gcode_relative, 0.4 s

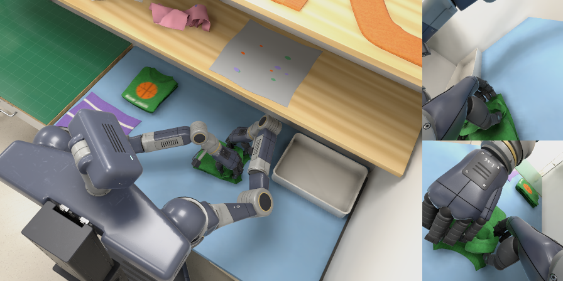R 574 -167 846, 1 -12 -99, -11 99 -12, 37, tips 15 20 124, 21 73 125, 4 73 125, -13 74 122, -27 75 110. L 460 -181 847, 2 -11 -99, -15 98 -12, 37, tips 14 -21 124, 21 -73 125, 4 -73 125, -13 -73 122, -28 -75 109. Base. Camera -202 -395 2224, 47 22 -86, 50 -87 6

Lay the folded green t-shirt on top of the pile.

T1 G91 G1 X1.3 Y-18.8 Z-0.2 A-1.7 B-0.4 C0.5 S37.1
T2 G91 G1 X3.9 Y-17.8 Z0.0 A-1.9 B-0.3 C0.0 S36.8
